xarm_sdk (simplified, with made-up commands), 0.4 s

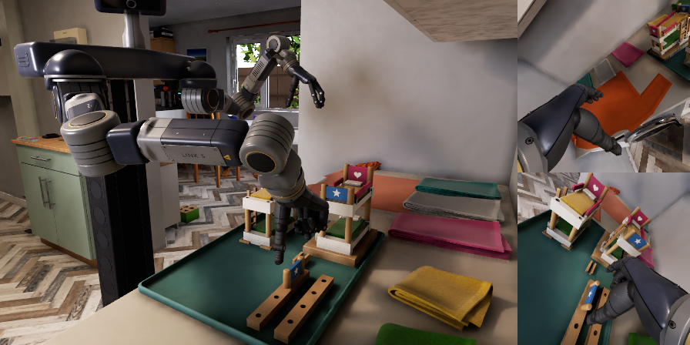R 629 -149 89, 0 1 -100, 3 100 1, 66, tips 15 -8 124, 15 102 125, 7 43 74, -10 40 66, -21 40 59. L 350 454 311, 0 0 -100, -100 0 0, 96, tips 15 12 123, 21 -106 124, 4 -106 125, -13 -107 122, -28 -104 102. Base. Camera 888 -669 374, -53 81 -25, 84 54 -1
right.set_servo_cartesian([628.8, -148.5, 89.0, 179.4, -0.1, 178.3])
right.set_gripper_position(584)
right.move_thumb(14.9, -8.3, 123.9)
right.move_index(14.7, 102.2, 124.8)
right.move_middle(6.6, 43.2, 73.8)
right.move_ring(-9.9, 40.4, 65.6)
right.move_little(-21.3, 39.5, 59.1)
left.set_servo_cartesian([350.2, 453.9, 310.8, 179.9, 0.0, -89.9])
left.set_gripper_position(850)
left.move_thumb(15.1, 12.0, 123.1)
left.move_index(21.1, -105.7, 124.2)
left.move_middle(4.0, -106.2, 125.3)
left.move_ring(-12.5, -106.9, 121.6)
left.move_little(-28.2, -104.4, 102.2)
base.move(0.0, 0.0, 0.0)

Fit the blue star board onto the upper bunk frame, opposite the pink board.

right.set_servo_cartesian([630.2, -151.1, 47.2, 179.9, -0.1, 180.3])
right.set_gripper_position(588)
right.move_thumb(14.9, -8.3, 123.8)
right.move_index(14.8, 102.3, 124.8)
right.move_middle(6.6, 44.0, 73.0)
right.move_ring(-10.0, 40.4, 65.8)
right.move_little(-20.9, 39.6, 59.1)
left.set_servo_cartesian([350.1, 453.8, 311.0, 179.9, 0.0, -89.9])
base.move(-0.1, 0.0, 0.0)
